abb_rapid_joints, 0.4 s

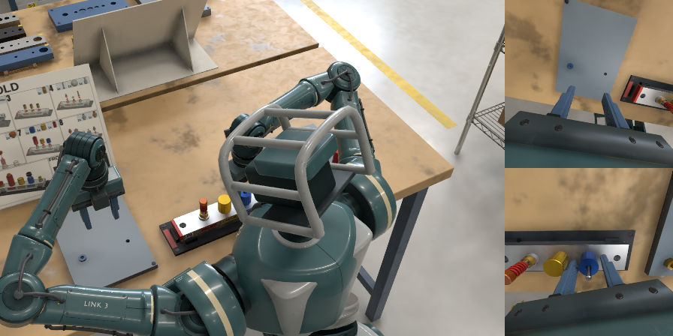R joints 110 36 -87 130 -68 91 -87, 292 -94 66, 0 0 -100, 2 -100 0, 42. L joints 123 57 -94 112 116 -104 47, 378 242 145, 1 0 -100, -19 -98 0, 50. Torso joints 255. Base. Camera -429 535 1138, 52 -47 -72, -64 -76 3
T_ROB_R: MoveAbsJ [110.1,35.7,-86.8,129.8,-68.1,91.0,-86.7], vmax, fine, tool0;
T_ROB_R: g_MoveTo 41.9;
T_ROB_L: MoveAbsJ [122.8,56.7,-94.3,111.9,115.5,-104.1,46.6], vmax, fine, tool0;
T_ROB_L: g_MoveTo 50.5;
Set_torso [255.2];
Set_base [0.0,0.0,0.0];

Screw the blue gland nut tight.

T_ROB_R: MoveAbsJ [110.0,35.8,-86.9,129.9,-68.3,90.9,-86.8], vmax, fine, tool0;
T_ROB_R: g_MoveTo 1.9;
Set_base [-0.1,0.0,0.0];
